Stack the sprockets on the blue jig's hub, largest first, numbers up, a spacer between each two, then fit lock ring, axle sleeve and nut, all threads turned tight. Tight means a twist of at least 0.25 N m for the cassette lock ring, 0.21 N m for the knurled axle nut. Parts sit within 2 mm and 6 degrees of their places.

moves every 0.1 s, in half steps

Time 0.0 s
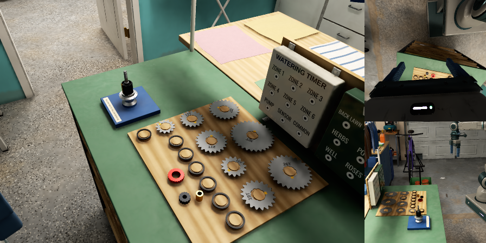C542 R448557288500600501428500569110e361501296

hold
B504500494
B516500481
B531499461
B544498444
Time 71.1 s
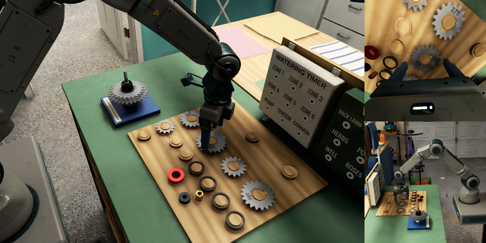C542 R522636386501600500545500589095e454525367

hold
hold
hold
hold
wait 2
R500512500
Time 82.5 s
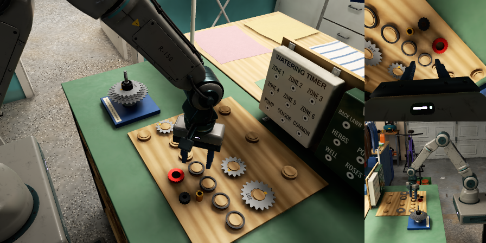C542 R510636362501600501404501530051e451514345

R502524499
R502528499
R500520500
R497510499
hold
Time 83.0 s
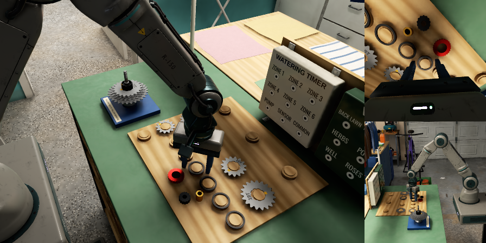C542 R510641362501600501404500530051e454517346

hold
R500500500500502500482
hold
hold
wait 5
R500478500
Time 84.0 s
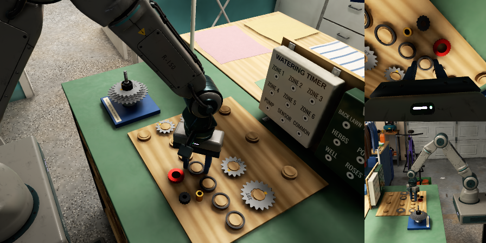C542 R510641362501600501405500530043e454517346

R502452499
R502414499
R499388503
R492370512
R479372526
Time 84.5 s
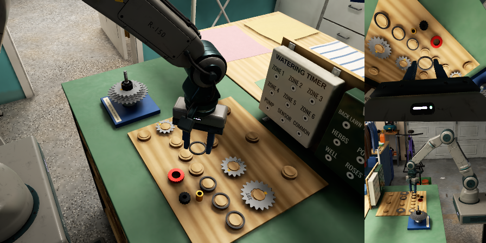C542 R510622362501600501405501531043e441509342

R460394554
R440422578
R424458598
R414484610
R412500614
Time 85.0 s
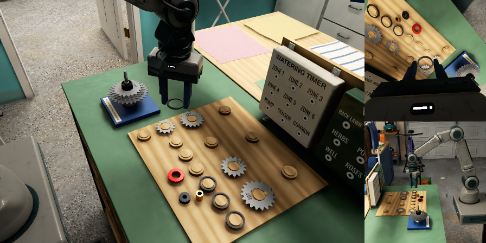C542 R494602383501600500405501531043e427504342

R412502614
R411504612
R413506611
R413506611
R414506609
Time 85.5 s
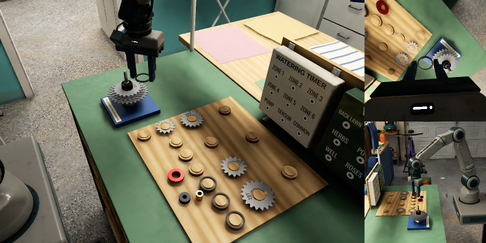C542 R472603411501600500405501531043e424504350

R423516596
R440532578
R462554549
R480568524
R494562507
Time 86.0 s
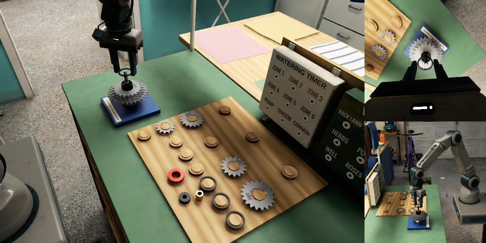C542 R459613428501600500405500530043e426509361

R501544502
R502522499
hold
R499500498
hold
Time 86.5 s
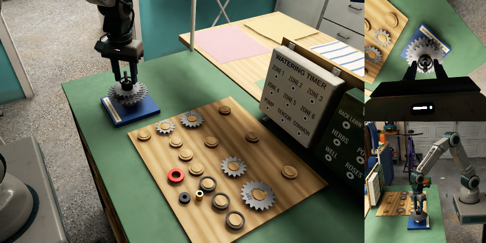C542 R459618429501600501405500531043e427510363

hold
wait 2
R500502500
R500506500
R500510500
R500510500
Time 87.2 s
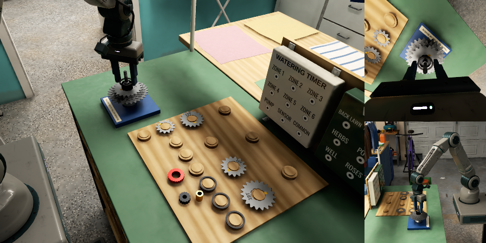C542 R459620429501600501405500531043e428510364

R500510500
R500510500
R502510499
R502510499
R499510498
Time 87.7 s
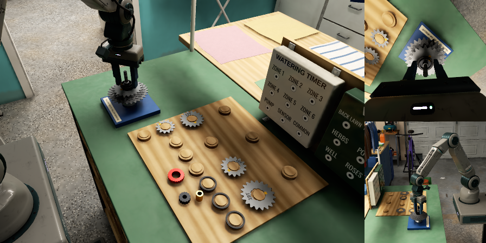C542 R459622429501600501405500530043e428511365

R499510498
R500510500
R500510500
R500508500
hold
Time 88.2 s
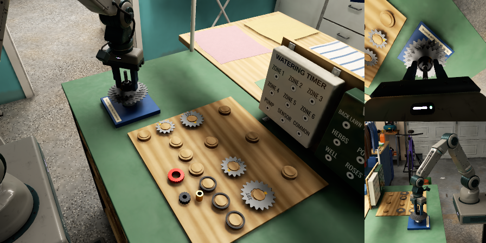C542 R459625429501600501405500530043e429512366

R500502500
hold
hold
R500502500500500500510
R500502500500500500509
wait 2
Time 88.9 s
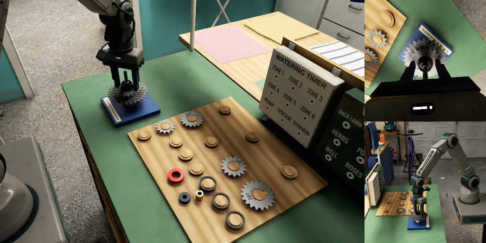C542 R459625429501600501405500530052e429512366

R500490500
R500472500
R502444499
R505418496
R512414488500502500535
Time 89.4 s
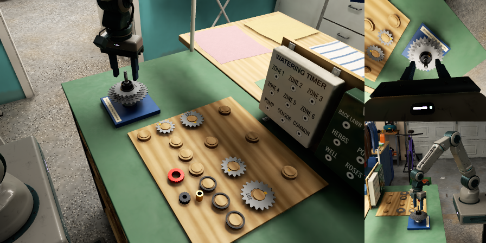C542 R459612428501600501405500530053e426509362

R523434477500506500500
R542464460500520500500
R565490438500536500500
R583508419500552500500
R593516408501564502500
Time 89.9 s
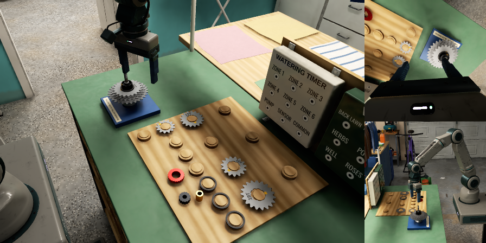C542 R474607414501600501417500556087e425506354

R597520406501572502500
R598520404498576501500
R596522405498580501500
R594522405500582500500
R595520407500582500500
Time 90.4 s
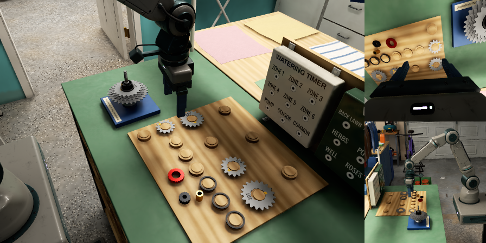C542 R498612390500600501472499596087e433507351

R593520408499582498500
R593520408497582499500
R594522405500580500500e552528510
R596520405500580500500e558532508
R596522405500578500500
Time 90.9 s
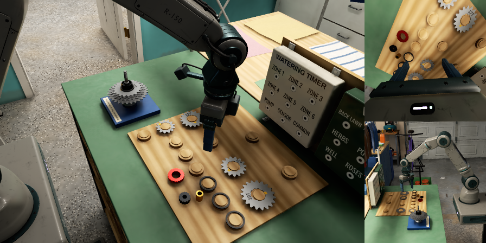C542 R522617366500600501542499591087e446513352

R596522405500574500500
R594524405500568500500
R585526418499558498500
R566534435499544498500
R548546454499528498500
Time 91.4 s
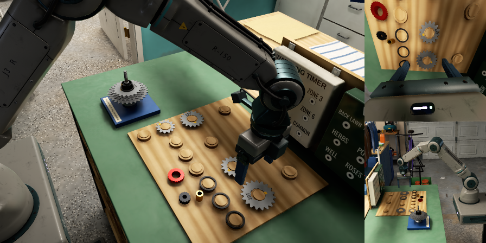C542 R542624345500600501581499558087e463525350

R532560469
R520560481
R509550492500500500500
R503530497
hold
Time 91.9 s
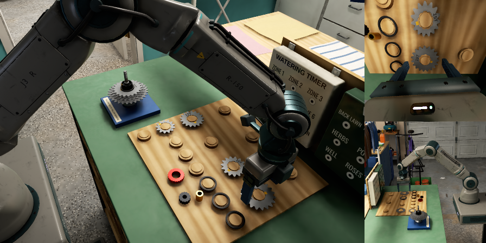C542 R546636342500600500583499556087e471532350

hold
R500500500
hold
hold
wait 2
R498512501
